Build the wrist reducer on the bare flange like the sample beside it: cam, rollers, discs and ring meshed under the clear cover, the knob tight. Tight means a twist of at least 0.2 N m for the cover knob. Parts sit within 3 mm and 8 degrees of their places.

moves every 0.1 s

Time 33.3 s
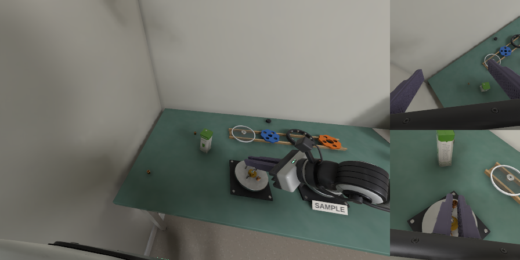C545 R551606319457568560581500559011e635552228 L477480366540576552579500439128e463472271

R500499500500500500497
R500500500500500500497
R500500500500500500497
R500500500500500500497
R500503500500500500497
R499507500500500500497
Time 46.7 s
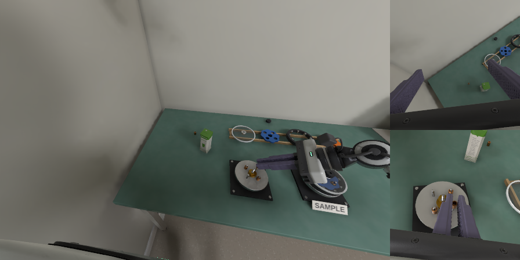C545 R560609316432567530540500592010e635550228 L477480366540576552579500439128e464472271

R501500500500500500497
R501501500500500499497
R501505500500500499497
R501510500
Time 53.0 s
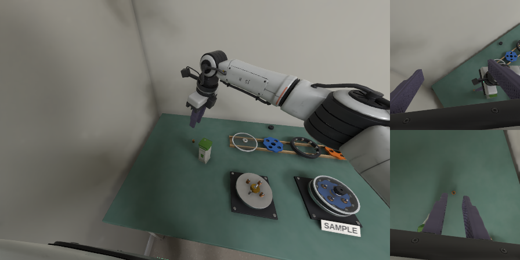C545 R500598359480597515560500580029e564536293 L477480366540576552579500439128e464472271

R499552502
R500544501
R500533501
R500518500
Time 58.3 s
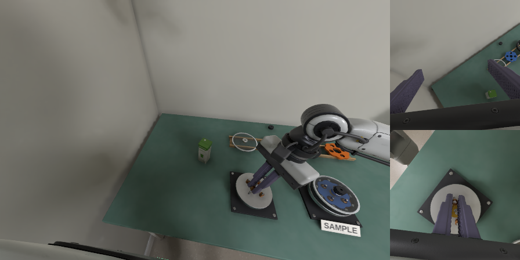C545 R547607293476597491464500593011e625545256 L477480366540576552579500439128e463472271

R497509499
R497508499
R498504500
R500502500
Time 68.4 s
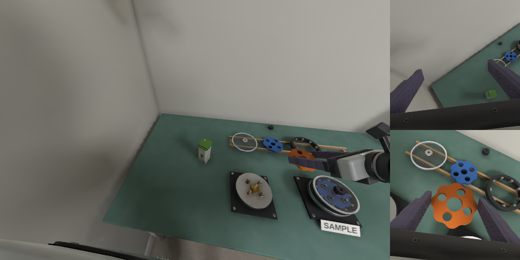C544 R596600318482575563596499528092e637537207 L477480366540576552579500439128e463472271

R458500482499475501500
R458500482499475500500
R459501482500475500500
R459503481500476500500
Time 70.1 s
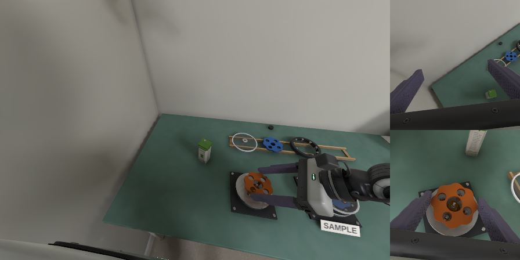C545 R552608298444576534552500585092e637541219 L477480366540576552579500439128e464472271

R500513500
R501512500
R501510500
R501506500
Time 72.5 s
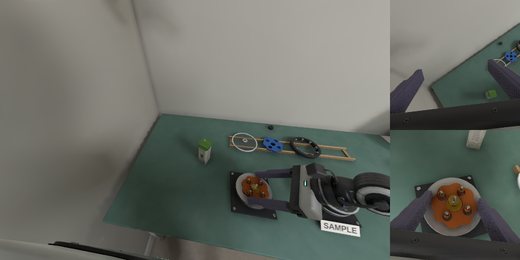C545 R552616298444575535552499585092e637543220 L477480366540576552579500439128e464472271

hold
hold
hold
hold
hold
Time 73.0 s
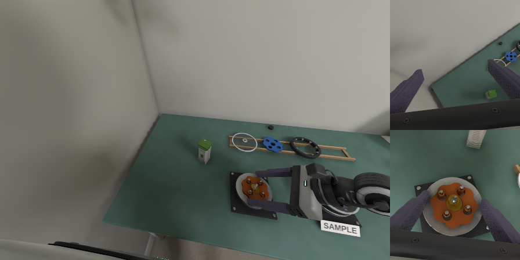C545 R552616298444576534552499585101e637543220 L477480366540576552579500439128e464472271

R499490500
R500478501500500500503
R505470506
R510470512
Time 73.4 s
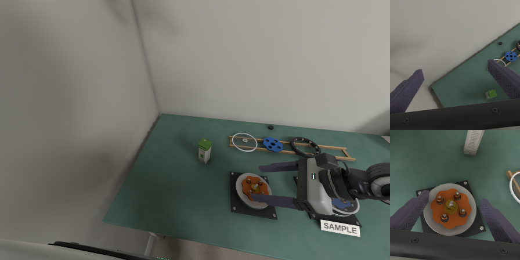C544 R554607300444576535552499585103e637541219 L477480366540576552579500439128e464472271

R519480523500499500500
R527492533499498500500
R531500538499498499500
R531505538500498499500e497503524
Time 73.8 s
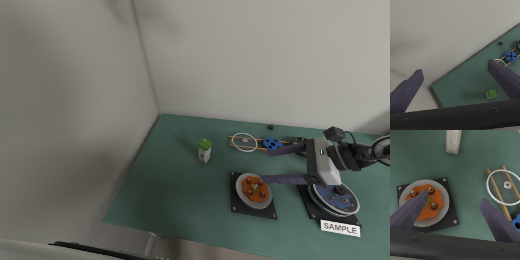C545 R565604314444576532550500587104e637542224 L477480366540576552579500439128e464472271

R531508537e496501525
R531510536500499499500e495505525
R531512536500498499500e493509527
R531513537500498499500e491509529
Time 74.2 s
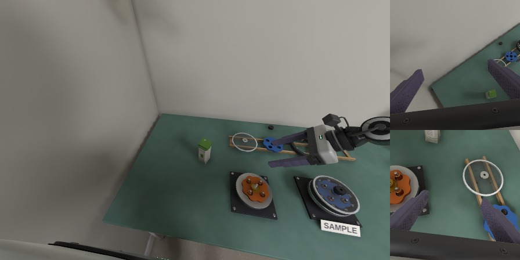C545 R579608330443577530547501588104e634544236 L477480366540576552579500439128e463472271

R531514537500499499500
R531515536500499498500
R530515535500499498500
R528514534
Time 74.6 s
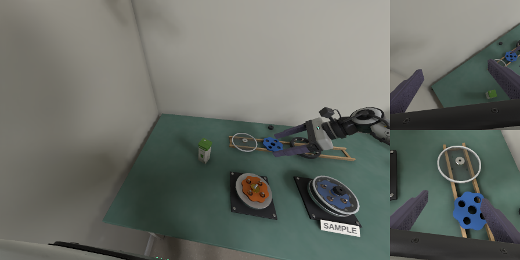C545 R592614345443577528544501590104e628549251 L477480366540576552579500439128e464472271

R524513528500500499500
R518510520
R510505511
hold
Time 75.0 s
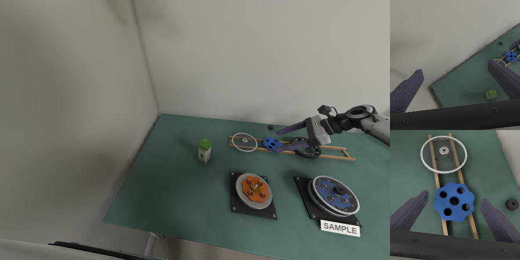C545 R598617352443577527544501590104e620551262 L477480366540576552579500439128e464472271

hold
hold
R495505503
R490510505
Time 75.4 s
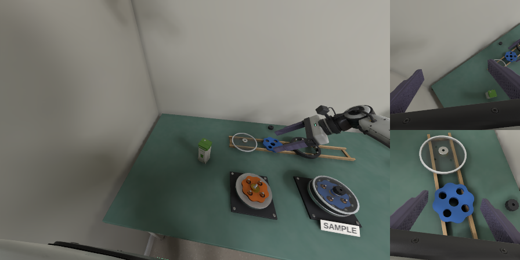C544 R596619353443578528544500590104e620552262 L477480366540576552579500439128e464472271

R491513503500500499500
R497512501
R500508500
hold
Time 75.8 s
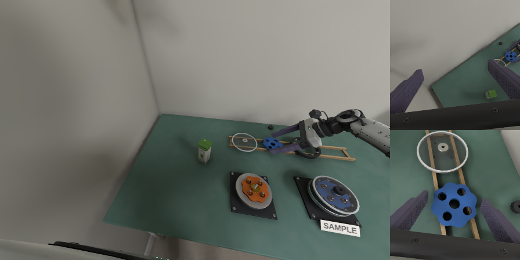C545 R595623354444578528544500590104e619554263 L477480366540576552579500439128e464472271

hold
R500500500500500500470
hold
hold
hold
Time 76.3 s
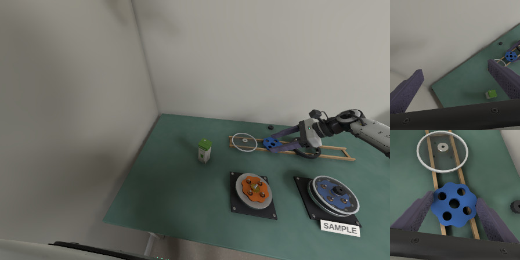C545 R595623354444578528544500590085e619554263 L477480366540576552579500439128e464472271

hold
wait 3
R496492496
R491483489
R484478478500501500500
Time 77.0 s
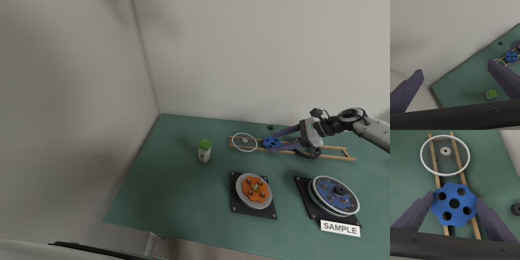C545 R593620352444578528545500590085e622552259 L477480366540576552579500439128e464472271

R476478469
R472479465500502501500
R471481463500502501500
R471483462500501501500e514487469
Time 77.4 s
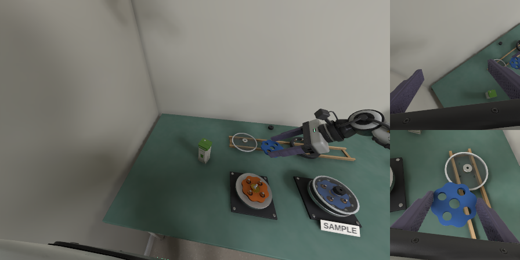C545 R582611337446578530548499588085e631547243 L477480366540576552579500439128e464472271

R470484461499501501500e511485472
R469485461499501501500e509489472
R469487461500501501500
R470490461500502501500
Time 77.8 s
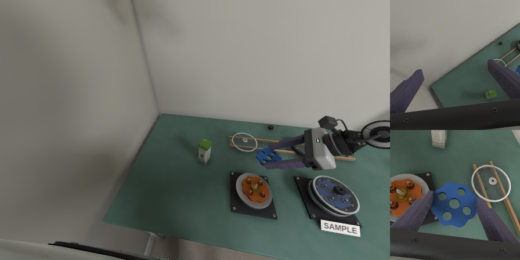C545 R569604320446578532550499587085e636541231 L477480366540576552579500439128e463472271

R470493461
R469498461499501500500
R471503463499501500500
R477507471
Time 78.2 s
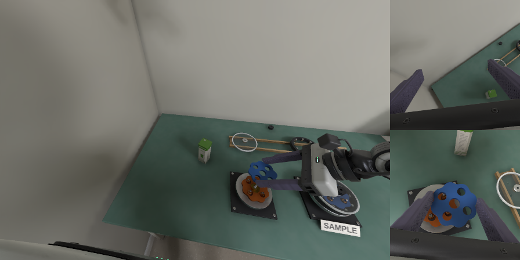C545 R556603303447578533552499585085e637540222 L477480366540576552579500439128e463472271

R484510479
R492507489
hold
hold
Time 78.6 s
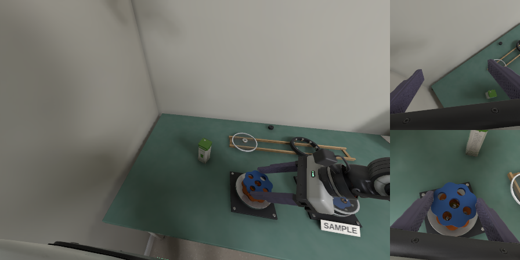C545 R551606298447578533552500585085e637541220 L477480366540576552579500439128e463472271

hold
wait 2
R500500501
R500501501
hold
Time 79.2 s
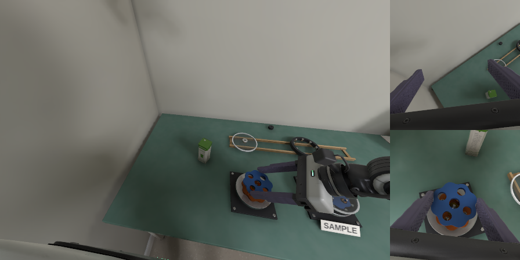C545 R551606298447578533552500585085e637541221 L477480366540576552579500439128e463472271

hold
hold
R499505500
R499511499
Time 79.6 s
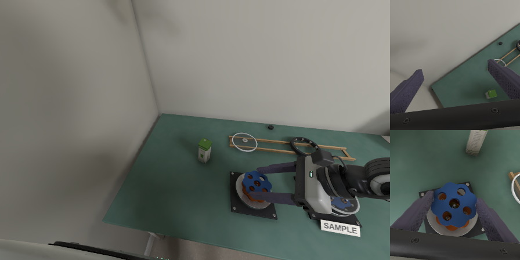C545 R551607298447578533552500586085e637541221 L477480366540576552579500439128e463472271

R499514499
R500513500
R500509501
R499504501
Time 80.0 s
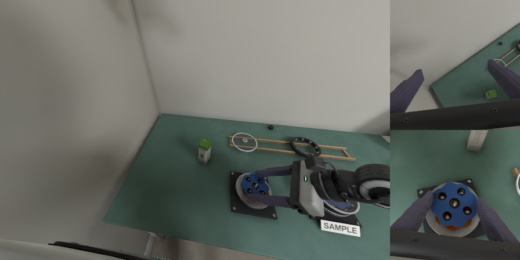C545 R551612298447578533552500585085e637542222 L477480366540576552579500439128e463472271

R499502500
R500501498
R501501499
hold
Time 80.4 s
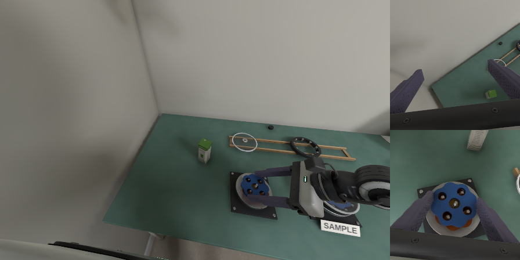C545 R551613298447578533552500585085e637542222 L477480366540576552579500439128e463472271

R501501501
hold
R500501501
R499501500
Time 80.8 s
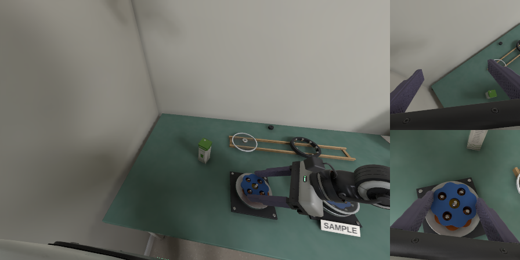C545 R551613298447578533552500585085e637543222 L477480366540576552579500439128e463472271

R499501499
hold
hold
hold
R500503500
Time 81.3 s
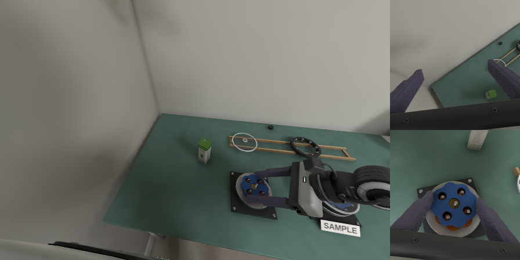C545 R551613298447578533552500585085e637543222 L477480366540576552579500439128e463472271

R500505500
hold
hold
R501501500500500500511
hold
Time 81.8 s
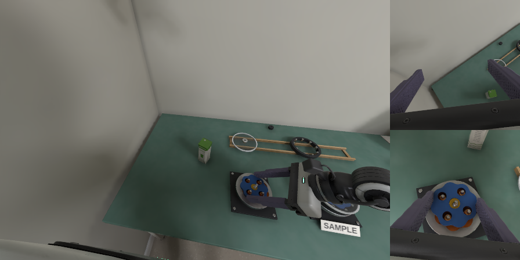C545 R551614298446578533552500586085e637543222 L477480366540576552579500439128e464472271

hold
hold
hold
hold
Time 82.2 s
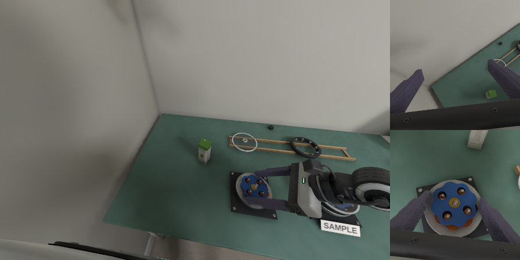C545 R551614298447578533552500585096e637543222 L477480366540576552579500439128e463472271

hold
hold
R499487500
R502475502500501500532
R516476510500504500500
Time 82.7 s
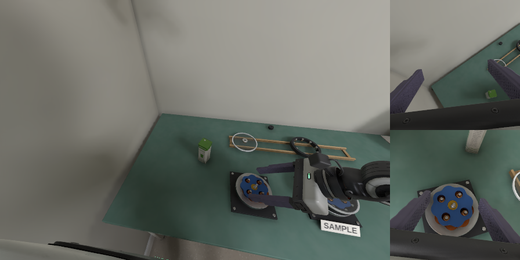C545 R552608299447578534553499585096e637542221 L477480366540576552579500439128e464472271

R530483518500507501500
R541492526501515502500
R547500531502522502500
R550504532502526502500
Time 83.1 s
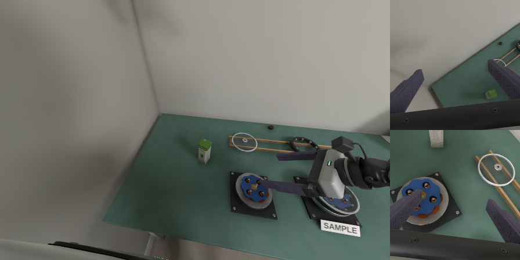C545 R571605310455576547573500569128e637539215 L477480366540576552579500439128e463472271

R551504532503527502500
R552505532503527501500
R552506531503527501500
R552507531503527501500
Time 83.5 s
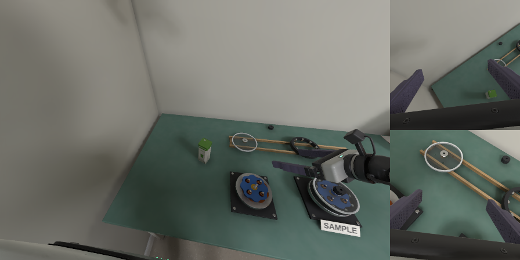C545 R593608324477573564594500534128e637539213 L477480366540576552579500439128e463472271

R552507530503527500500
R552508530503528500500e501503515
R552508529504527500500
R552508529504525499500
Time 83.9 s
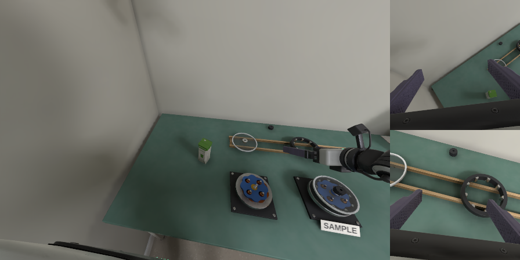C545 R616611337504570572600500495128e637541220 L477480366540576552579500439128e464472271

R550510526502522499500
R540508522502515499500
R528506516501507499500
R514503509
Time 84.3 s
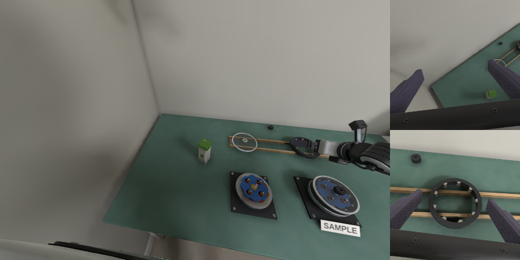C545 R631615346517568571597500477128e636545228 L477480366540576552579500439128e464472271

R504501503
R500500500
R500500500500501500500
hold
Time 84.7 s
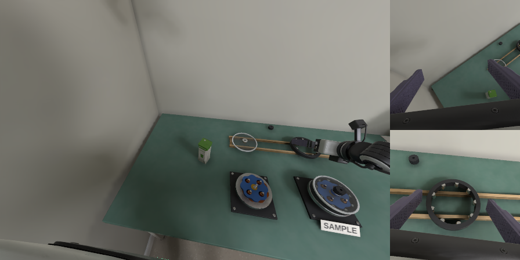C545 R632615346518568571597500476128e636545228 L477480366540576552579500439128e464472271

hold
R501506508
R503512514
R502516510
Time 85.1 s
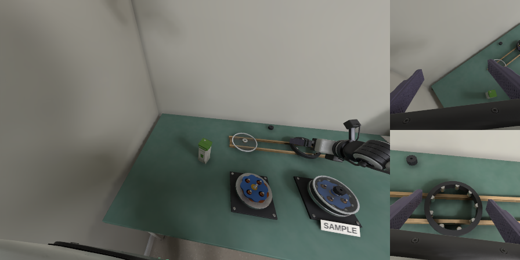C545 R632618350518568571597500476128e635547232 L477480366540576552579500439128e464472271

R501516503
R500510500
hold
hold
R500500500500500500484
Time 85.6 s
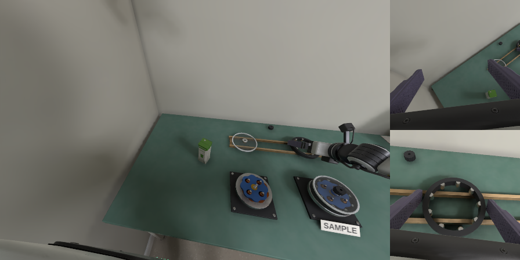C545 R632622350518568571597500476128e634549233 L477480366540576552579500439128e464472271

hold
hold
hold
hold
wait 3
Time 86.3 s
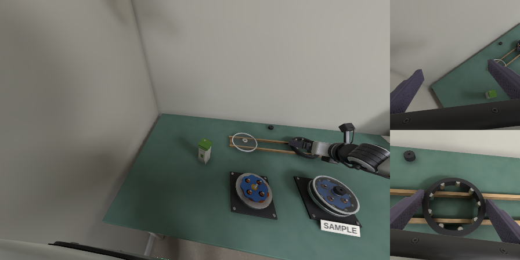C545 R633622350518568571597500476120e634549233 L477480366540576552579500439128e464472271

R494493496500499500500
R486485491500497500500
R475479485501492499500
R464480479500486500500
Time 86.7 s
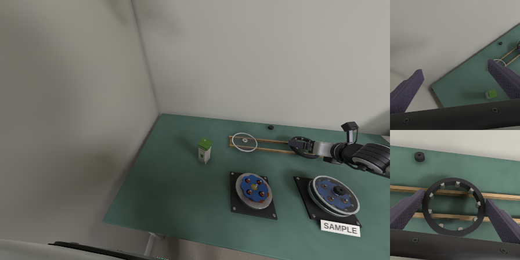C545 R626617346514568572598499482120e636546229 L477480366540576552579500439128e463472271

R459482477500481500500
R458484476500477500500
R457486475500476500500
R457486475500476501500
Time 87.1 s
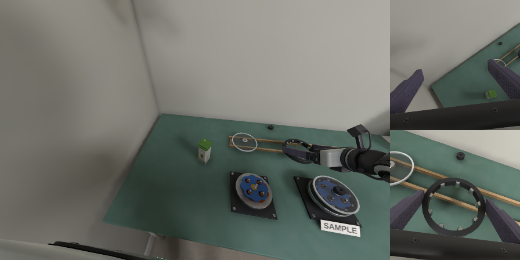C545 R608610335491568573599499513120e637541218 L477480366540576552579500439128e463472271

R457486475500476501500
R457487474500476500500
R456488473500476500500
R456490473500476500500
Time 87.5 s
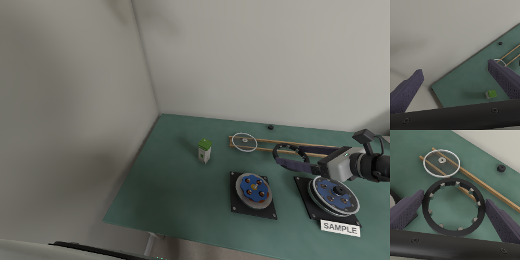C545 R590604324466569565588499547120e637539212 L477480366540576552579500439128e463472271

R457491473500476501500
R457492472500476501500
R456494471500476500500
R457496470500477500500
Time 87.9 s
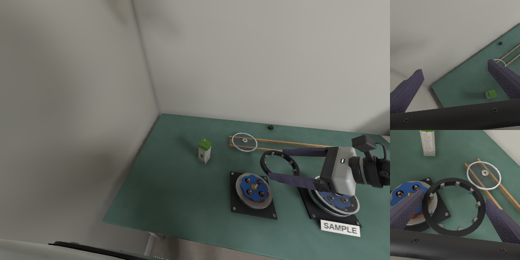C545 R571601311446569549567499575120e637538211 L477480366540576552579500439128e463472271

R457500470500479501500
R459504472500482501500
R468508478500488500500
R478509485500494500500
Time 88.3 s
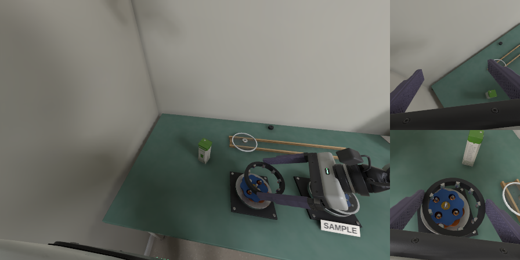C545 R555603299435568533545499589120e637540215 L477480366540576552579500439128e464472271

R488505492
hold
R500500499
hold
R500501500
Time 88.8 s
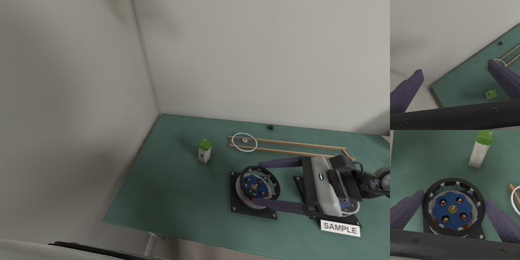C545 R552604297434568532543499590120e637541215 L477480366540576552579500439128e464472271

R500505501
R500508501500501500500
R500510501
R500510500
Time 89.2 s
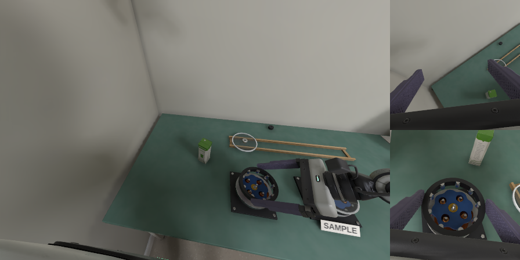C545 R551607298435568533544499590120e637541216 L477480366540576552579500439128e464472271

R500510500
R500509500
R500506500
R499503500
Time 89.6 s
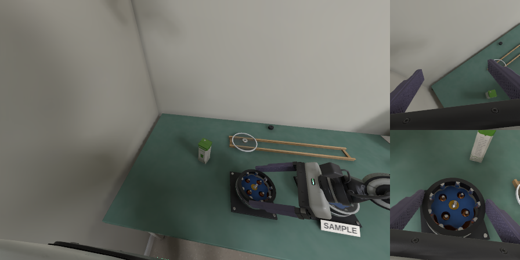C545 R551611298435568533544499590120e637542217 L477480366540576552579500439128e464472271

R499501500
R500500499
R501500499
R502500500
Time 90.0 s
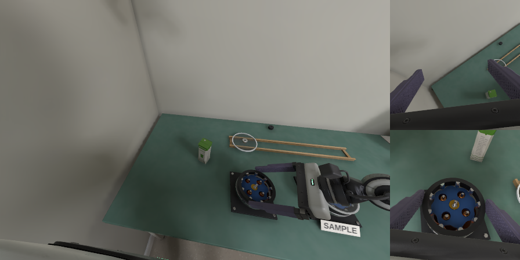C545 R551612298435568533544499590120e637543217 L477480366540576552579500439128e464472271

R501500501
R500500501
R499501500
R499502500
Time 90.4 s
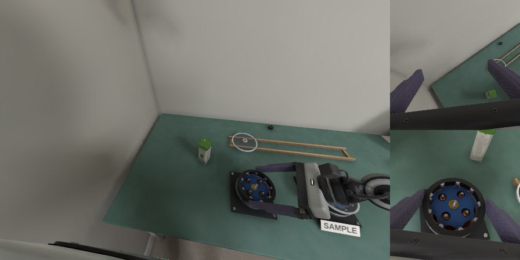C545 R551612298435568533544499590120e637543217 L477480366540576552579500439128e464472271

R500501499
hold
hold
hold
hold
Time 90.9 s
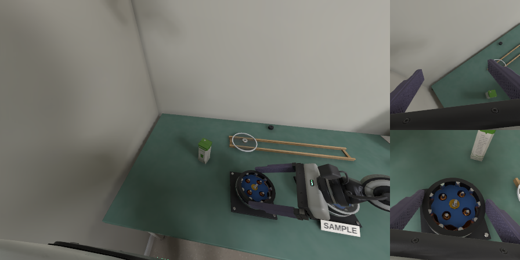C545 R551612298435568533544499590120e637543217 L477480366540576552579500439128e464472271

R500506500
R500511500
R500508500
hold
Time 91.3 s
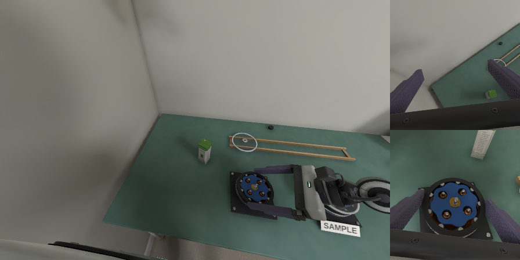C545 R551615298434568533544500590120e637544218 L477480366540576552579500439128e464472271

hold
R500502500500500499510
hold
hold
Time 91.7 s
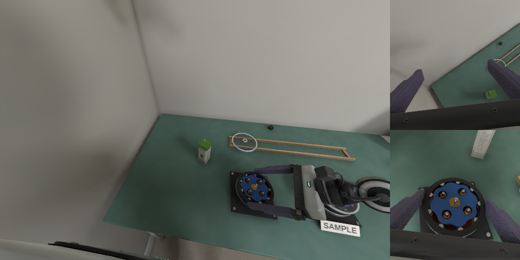C544 R551615298435568532544500590120e637544219 L477480366540576552579500439128e464472271

hold
hold
hold
hold
hold
